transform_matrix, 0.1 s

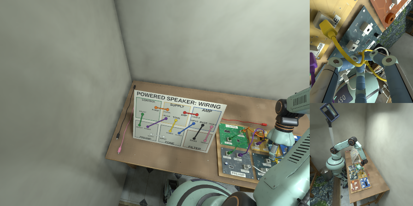R 265 -314 84, -63 -14 -76, -75 -16 65, 3, tips 0 -4 144, 12 4 145, -11 4 146. Base. Camera 37 224 754, 53 11 -84, 20 -98 0
matrix: 0.210 -0.745 -0.633 0.265 -0.978 -0.158 -0.138 -0.314 0.003 0.648 -0.762 0.084; gripper: 0.003; thumb: 0.000 -0.004 0.144; index: 0.012 0.004 0.145; middle: -0.011 0.004 0.146
base: 0.000 0.000 0.000

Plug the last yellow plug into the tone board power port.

matrix: 0.210 -0.748 -0.630 0.265 -0.978 -0.158 -0.139 -0.314 0.004 0.645 -0.764 0.083; gripper: 0.000; thumb: 0.000 0.004 0.139; index: -0.006 -0.004 0.134; middle: 0.008 -0.004 0.135
